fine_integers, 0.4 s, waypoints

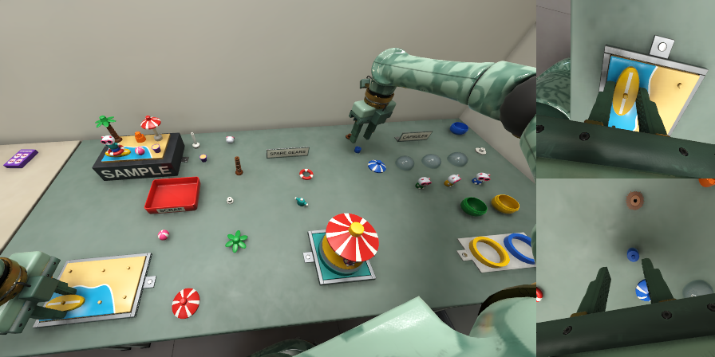R 577 -485 67, 1 1 -100, 0 -100 -1, 42. L 388 324 26, 0 0 -100, 97 -26 0, 29. Base. Head -20 50. Camera 177 -27 497, 60 -22 -77, -34 -94 0
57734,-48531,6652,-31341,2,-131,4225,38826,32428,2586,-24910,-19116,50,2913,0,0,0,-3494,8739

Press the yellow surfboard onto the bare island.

57785,-48975,5452,-31415,-1,-11,3625,38826,32428,2586,-25043,-19044,172,3913,-4,-10,-2,-3491,8740
